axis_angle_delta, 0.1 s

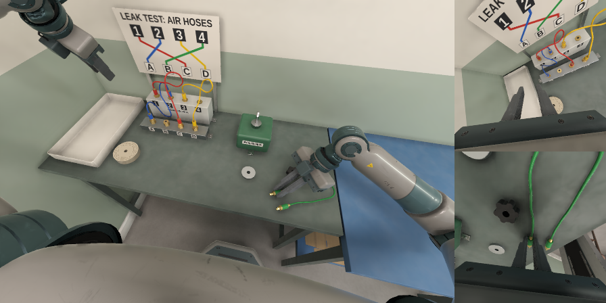R 389 -113 838, -23 45 -87, -89 -46 0, 14. L 529 473 1121, 45 24 -86, -22 -91 -36, 34. Camera 125 16 1402, 57 12 -82, 20 -98 0

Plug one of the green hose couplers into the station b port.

right position: 0.3 0.3 1.9; rotation: 0.42 -0.72 0.55 1.8; gripper: 0.0
left position: 0.0 0.0 0.0
